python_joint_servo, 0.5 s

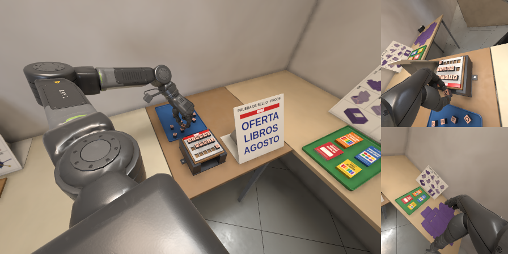R joints 133 21 -82 42 -94 101 -159, 537 -216 647, 0 0 -100, 100 0 0, 96, tips 15 -12 123, 21 106 124, 4 106 125, -13 107 122, -28 104 102. L joints 85 98 -100 101 124 -62 -77, 305 459 137, 1 2 -100, -40 92 1, 4, tips 15 -33 124, 16 -61 125, 6 -44 66, -10 -41 58, -21 -41 53. Torso joints 381. Base. Head 52 47. Camera 40 66 624, 42 54 -73, 79 -61 0
right.servo_j([2.317, 0.367, -1.429, 0.737, -1.641, 1.757, -2.772])
right.gripper.move(0.096)
right.move_thumb(0.015, -0.012, 0.123)
right.move_index(0.021, 0.106, 0.124)
right.move_middle(0.004, 0.106, 0.125)
right.move_ring(-0.013, 0.107, 0.122)
right.move_little(-0.028, 0.104, 0.102)
left.servo_j([1.486, 1.718, -1.742, 1.765, 2.164, -1.083, -1.348])
left.gripper.move(0.004)
left.move_thumb(0.015, -0.033, 0.124)
left.move_index(0.016, -0.061, 0.125)
left.move_middle(0.006, -0.044, 0.066)
left.move_ring(-0.010, -0.041, 0.058)
left.move_little(-0.021, -0.041, 0.053)
torso.move(0.381)
base.move(0.000, 0.000, 0.000)
head.move(0.912, 0.812)

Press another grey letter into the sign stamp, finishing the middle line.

right.servo_j([2.318, 0.365, -1.430, 0.736, -1.641, 1.757, -2.771])
left.servo_j([1.444, 1.530, -1.732, 1.892, 2.142, -1.263, -1.620])
left.gripper.move(0.000)
left.move_thumb(0.016, -0.046, 0.120)
left.move_index(0.017, -0.048, 0.120)
left.move_middle(0.006, -0.044, 0.063)
left.move_ring(-0.011, -0.042, 0.056)
left.move_little(-0.021, -0.041, 0.051)
